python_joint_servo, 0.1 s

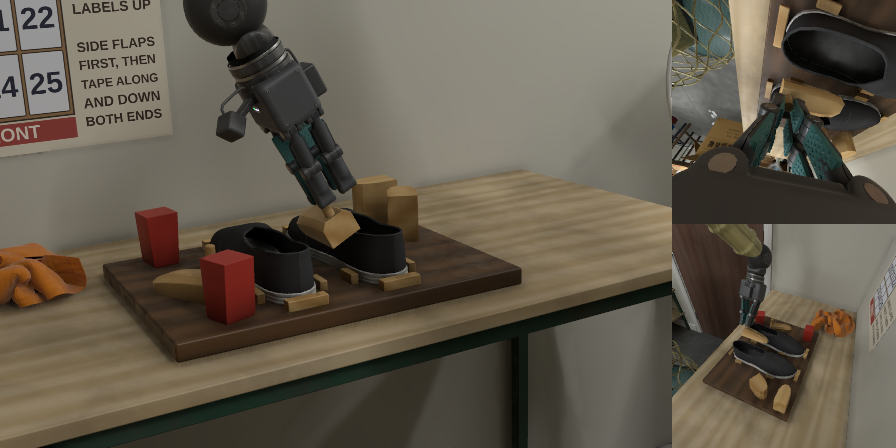R joints 139 -12 39 97 -35 -71 163, 627 97 152, -10 -44 -89, 98 -21 0, 11. Torso joints 561. Camera -215 736 392, 76 -59 -26, -62 -78 -5
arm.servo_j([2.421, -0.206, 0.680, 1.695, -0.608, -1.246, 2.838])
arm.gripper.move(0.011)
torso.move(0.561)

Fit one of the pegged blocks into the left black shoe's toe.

arm.servo_j([2.468, -0.129, 0.722, 1.705, -0.573, -1.216, 2.810])
arm.gripper.move(0.000)
